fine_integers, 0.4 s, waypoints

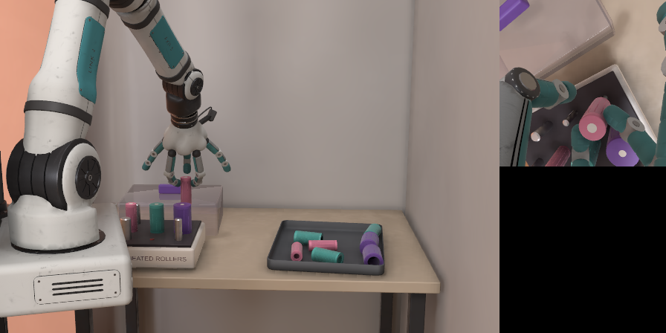R 346 494 169, 8 40 -91, -22 -89 -41, 37, tips 0 -23 144, 93 -31 143, 18 20 146, -18 21 146, -96 -31 142. Base. Camera 84 -1135 554, 24 95 -22, 97 -25 0
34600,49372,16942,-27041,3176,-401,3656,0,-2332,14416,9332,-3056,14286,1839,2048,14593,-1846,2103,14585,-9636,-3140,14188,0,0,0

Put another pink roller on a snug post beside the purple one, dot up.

34585,49357,13587,-27061,3181,-401,2192,0,-2327,14399,9350,-3034,14295,1383,1899,14465,-1396,1979,14455,-9669,-3158,14171,-21,-1,3
